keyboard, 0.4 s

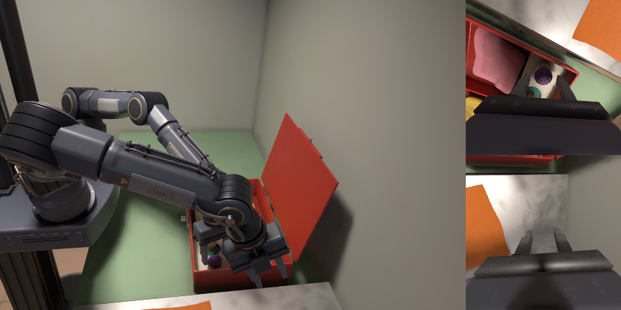R 117 551 457, 41 91 7, 89 -42 15, 44. L 4 717 656, 5 100 -8, -87 0 -50, 54. Base. Camera 815, 4 51 86, 100 -7 0

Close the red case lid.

L> a6 r34 w15
